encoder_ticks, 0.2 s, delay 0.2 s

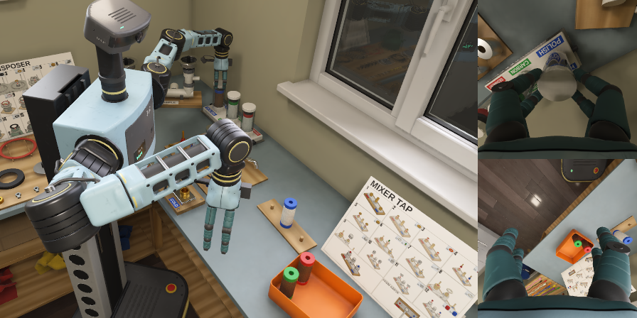R joints 147 59 -123 110 -59 99 135, 401 -265 402, 0 0 -100, 0 100 0, 112, tips 19 -66 131, 19 66 131, -19 66 131, -19 -66 131. L joints 76 102 -94 48 104 -79 -133, 184 776 169, 0 0 -100, -22 97 0, 42, tips 19 29 130, 19 -29 131, -19 -29 131, -19 29 131. Torso joints 718. Base. Camera 488 -850 1061, -9 77 -63, 98 17 8
3722,2724,651,3297,1377,3170,3579,112,19,-66,131,19,66,131,-19,66,131,-19,-66,131,2915,3214,976,2591,3235,1149,531,42,19,29,130,19,-29,131,-19,-29,131,-19,29,131,718,0,0,2048

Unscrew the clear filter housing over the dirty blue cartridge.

3722,2725,650,3297,1376,3170,3579,112,19,-66,131,19,66,131,-19,66,131,-19,-66,131,2887,3217,993,2596,3247,1154,1051,27,19,8,123,19,4,117,-19,3,118,-19,-3,118,718,0,0,2048
